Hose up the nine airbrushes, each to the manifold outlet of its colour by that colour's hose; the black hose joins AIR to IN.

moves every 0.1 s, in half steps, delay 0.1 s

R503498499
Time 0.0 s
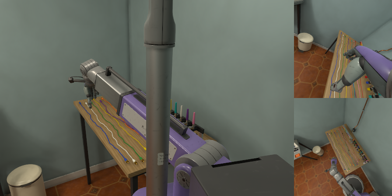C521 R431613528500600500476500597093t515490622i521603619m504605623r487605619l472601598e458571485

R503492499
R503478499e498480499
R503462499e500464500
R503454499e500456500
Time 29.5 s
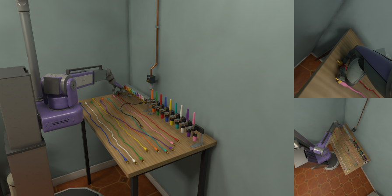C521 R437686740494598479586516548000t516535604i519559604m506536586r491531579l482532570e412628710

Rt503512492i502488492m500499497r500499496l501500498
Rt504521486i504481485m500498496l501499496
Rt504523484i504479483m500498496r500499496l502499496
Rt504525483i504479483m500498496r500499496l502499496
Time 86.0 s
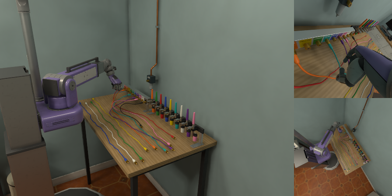C521 R442657689490599507584512448006t517530604i518565605m506536585r491531578l482533569e416603673

R411512547500438500500m500500502l501500502
R409514546502438501500m500500501
R411516547502440501500l500500501
R408518548502438501500
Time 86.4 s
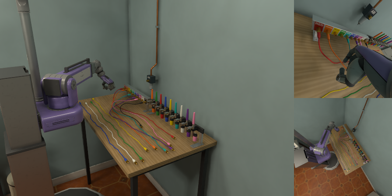C521 R425659697489599502598512483006t517530604i518565605m506536587r491531579l482533570e399605672

R406522549500438500500
R403528552500440500500
R400534554502444501500
R411546547502454501500
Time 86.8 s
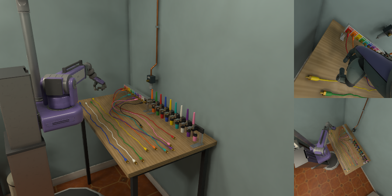C521 R403664709490599496595511530006t517530604i518565605m506536587r491531579l482532570e384609673

R425554538502462501500
R450554524502476501500
R475544510502488501500
R491526501
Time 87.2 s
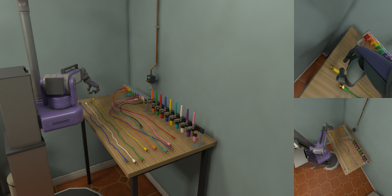C521 R389675715492599494585510551006t517530604i518565605m506536587r491531579l482532570e373617675

R498510499
hold
hold
hold
R505514491501502503500
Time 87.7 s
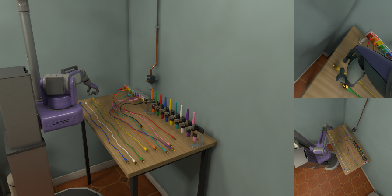C521 R389677715492599494585510552006t517530604i518565605m506536587r491531579l482532570e373620675

R508530486501504503500
R505534487
R500530494500502500500
R497524497
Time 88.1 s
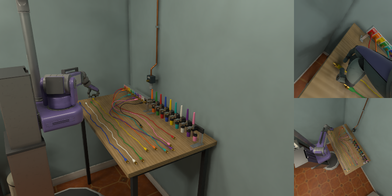C521 R389682713490599495586511551006t517530604i518565605m506536587r491531579l482532570e374624674

R499518497
R501512498
R501506498
hold
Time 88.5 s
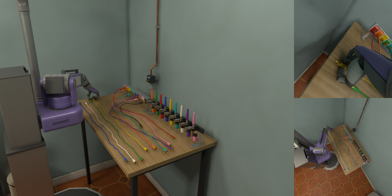C521 R389686713491599495586511550005t517530604i518565604m506536587r491531579l482532570e373628674

Ri500501501
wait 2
R498504499t500503500i500498501
Rt500505500i500496501
R497506501
Rt500503500i500496501
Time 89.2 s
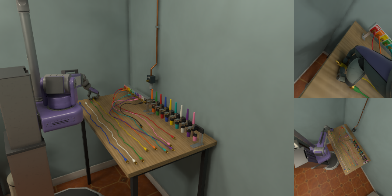C521 R389686713491599495586510550001t517533604i519561603m506536587r491531579l482532570e373628674

R497504501t500502500i500496500
R497504501t501498500i500501501
Rt502508495i502493496m500499498r500499497l501500499
R498504499t503518488i504485490m500498496r500499496l501499496
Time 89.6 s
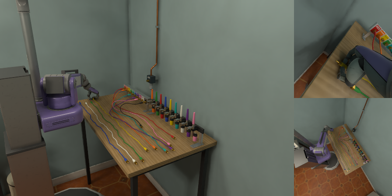C521 R389687714491599495586510550000t517534604i519558603m506536587r491531579l482532570e373628674

Rt503525483i504480484m500498496r500499496
Rt503523484i504481485m500498496r500499496l502499496
Rt504525483i505479484m500498496r500499496l502500496
Rm500499496r500499496l501500496
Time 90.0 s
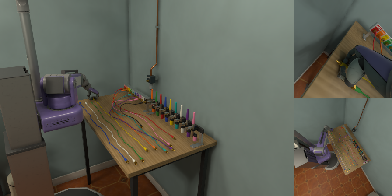C521 R389687714491599495586511550000t517537603i520556601m506534582r492530574l483531565e373629674

Rm500499496r500499496l501499496
Rm500499496r500499496l500499496
Rt504524481i505479483m500499496r500499496l500500496
R503490499m500499496r500499496
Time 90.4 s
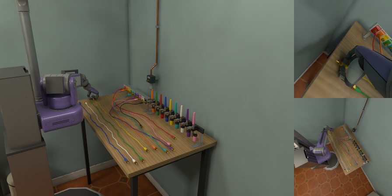C521 R388687714491599495586511550000t517537604i519557602m507532577r492529571l484530561e373628674

R504466500m500499496r500499496l500500498
R510434502500508500500
R517404500499520502500m500500497r500500497
R533390498499534502500
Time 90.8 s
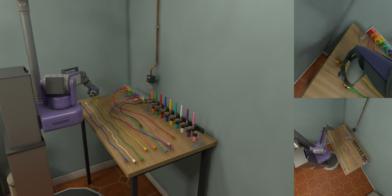C521 R390678714490599495588511547000t517538604i519557603m507531573r492528566l483530557e373623675

R550390492499550504500
R563402488499562504500m500501498r500501498
R570416484499566504500
R575432484499566504500
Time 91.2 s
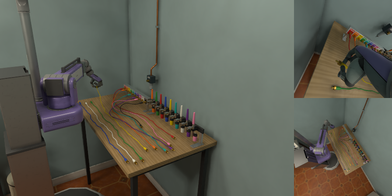C521 R400657713486599499598514514000t517538604i519557603m507532570r492528565l483530557e379606680

R578446481499566504500
R584464481500566504500
R587486480501566503500
R589506481501568503500
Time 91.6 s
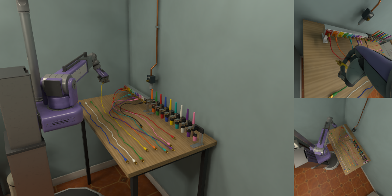C521 R415648710484599506594517469000t517538604i519557603m507532569r492529565l483530557e391596686

R588522483501566503500
R587538484501566503500
R587552484501566503500
R586562488501562503500
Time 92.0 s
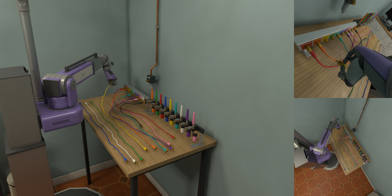C521 R433654708487598514569520430000t517538604i519557603m507532569r492529565l483530557e409599692

R586566494502554501500
R574558503502540501500
R557544509502524501500
R536524507
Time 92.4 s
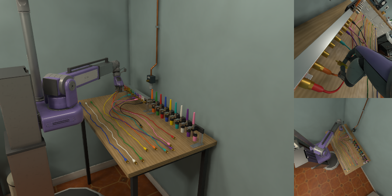C521 R450667708491598519541521411000t517538604i519557603m507532569r492529565l483530557e429609697

R516510502
R503500499501500498500
hold
hold
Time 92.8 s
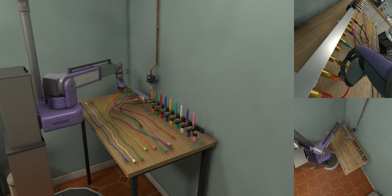C521 R453669709492598520539521410000t517538604i519557603m507532569r492529565l483530557e433612699

R498494499
R499492502500498500500
R503494503
R506498502
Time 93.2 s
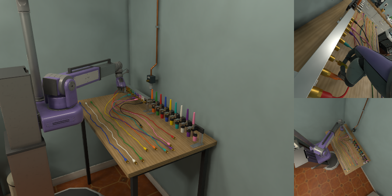C521 R453668710492598520540521411000t517538604i519557603m507532569r492529565l483530557e433612699

R507498503
R507498503
R507498503
R508498501
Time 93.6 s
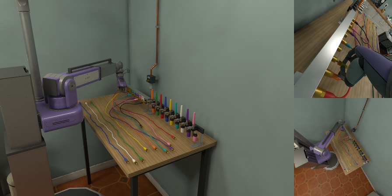C521 R454668711492598520540521411000t518538604i519557603m507532569r492529565l483530557e434612701

hold
hold
hold
R509498504
R516500508
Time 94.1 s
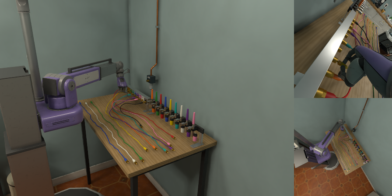C521 R455668711492598520540521411000t517538604i519557603m507532569r492529565l483530557e435612701

R521500512
R523500513
R524500516i505478481r500500498
R524502516
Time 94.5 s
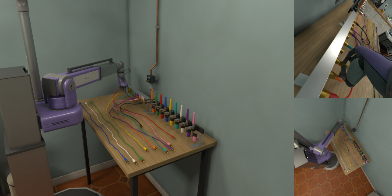C521 R457668712492598520539521411000t514539604i519557603m507532569r492529565l483530557e437612703

R522504515
hold
hold
hold
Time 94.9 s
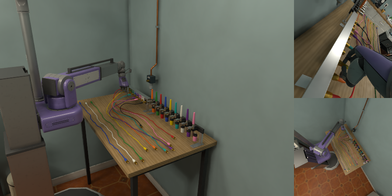C521 R458668713493598520539521411000t514539604i519558603m507532569r492529564l483530557e438612703

hold
R506500507
R502500501
R497500497
R492500493
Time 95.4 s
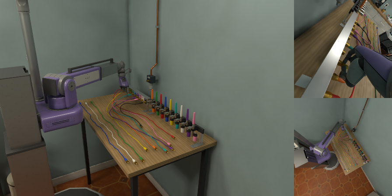C521 R458668713493598520539522411000t515539604i520557603m507532569r492529564l483530557e438612703

hold
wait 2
Rt502513492i502487492r500500499
Rt499500500i499500500r500501500
R499498497t500499500i500501500r499500500
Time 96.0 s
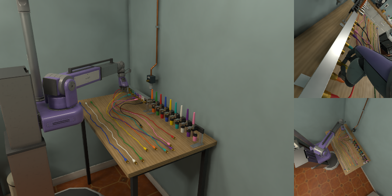C521 R457668712492598520540521411000t517538604i520557603m507532569r492529564l483530557e437612702

Rr500500499
R499500497t500499499i500501500r500500499
R497500497t500499499
R496498494t500495501i499505501m500500501r500500501l500500501
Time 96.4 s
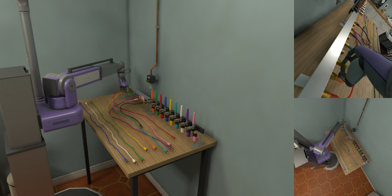C521 R457668712492598520540521411000t516536604i519559603m507532569r493529564l483530557e437612702

R492494493t500492501i499508502m500501508r500500505l500500502
R488476487t501493501i499507502m500502509r499501509l500501508
R481456482500494500500t501497499i499503501m500502509
R462444477500480500500t501501499i499500500m500503508r499502508l500501507
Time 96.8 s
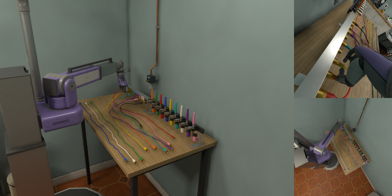C521 R455665711492598520540521411006t517529605i518567605m507534577r492529571l483531562e436610701

R439444474500466500500i500499500m500502507l499501504
R416462478499450502500m500501505l499501504
R405480485499440504500i500499500m499501504l500501505
R403498490499436504500r500501501
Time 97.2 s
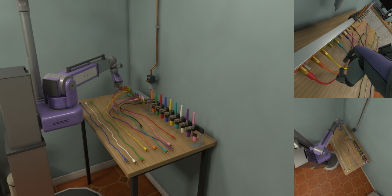C521 R442657706486598516563521425006t518530604i518566605m507536585r491531577l482532568e423602693

R409506493499438504500l500500502
R413512492499438504500
R415516493499436502500
R416518491499436502500
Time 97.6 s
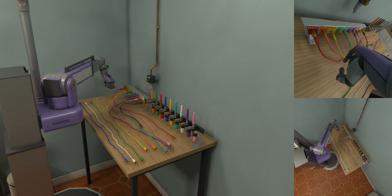C521 R423658704479598507589522459005t518530604i518566605m506536587r491532578l482532570e405603685

R416522489499436502500
R413526481500436500500
R411534476503438499500
R415546471504442500500
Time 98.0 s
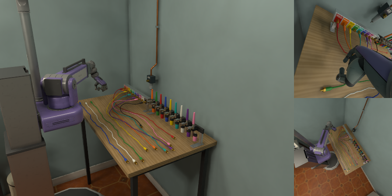C521 R405664701479598496598521503005t518530604i518566605m506536587r491532578l482532570e389607675

R425554471506450502500
R447554477504468501500
R471546487504486501500
R490528494502496501500
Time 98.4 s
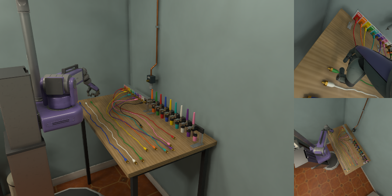C521 R392674696481598493593521532005t518530604i518566605m506536587r491532578l482532570e378615663

hold
hold
hold
R497514497494482498500
R491530496487464495500
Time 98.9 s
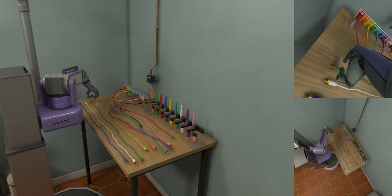C521 R391677696481598493592521533005t518530604i518566605m506536587r491532578l482532570e377618661

R489536496489470496500
R493532497
R496524494
R497516497
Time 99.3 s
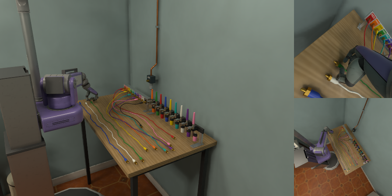C521 R389683695485598484586521547005t518530604i518566605m506536587r491532578l482532570e376623662

R499512497
R501506498
R501504498
hold
